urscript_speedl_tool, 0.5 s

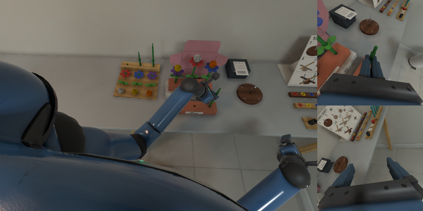R 562 642 157, 65 57 49, 39 30 -87, 94. L 281 644 417, 70 67 23, 30 0 -95, 8. Base. Camera 1604, 0 87 49, 100 0 0

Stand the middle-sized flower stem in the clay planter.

speedl(in_tool([0.000, 0.000, 0.000, 0.00, 0.00, 0.00]), a=5) # right
rq_move(0) # right
speedl(in_tool([-0.018, -0.002, 0.027, 0.00, 0.00, 0.00]), a=5) # left
rq_move(255) # left
set_base([0.000, 0.000, 0.000])
